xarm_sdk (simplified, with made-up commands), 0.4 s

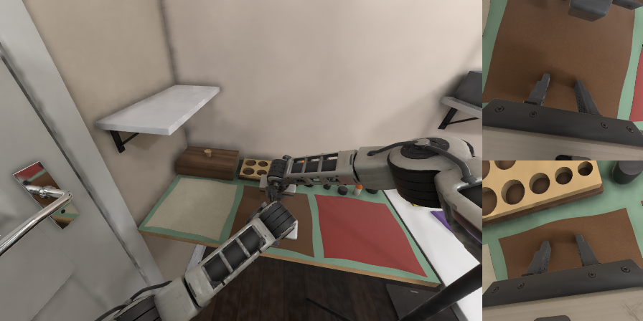R 627 -128 19, 49 -11 -87, -22 -98 0, 46. L 473 -95 16, 49 -11 -86, -21 -98 0, 46. Base. Head 0 34. Camera 127 0 509, 83 0 -56, 0 -100 0
right.set_servo_cartesian([626.7, -128.4, 19.1, 180.0, -30.0, -12.4])
right.set_gripper_position(355)
left.set_servo_cartesian([472.8, -95.1, 16.4, 180.0, -30.3, -12.4])
left.set_gripper_position(355)
base.move(0.0, 0.0, 0.0)
head.move(0.0, 34.3)

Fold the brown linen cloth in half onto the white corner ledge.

right.set_servo_cartesian([628.4, -128.3, 16.6, 180.0, -29.9, -12.4])
left.set_servo_cartesian([474.4, -94.9, 12.4, 180.0, -30.2, -12.4])
head.move(0.2, 34.3)
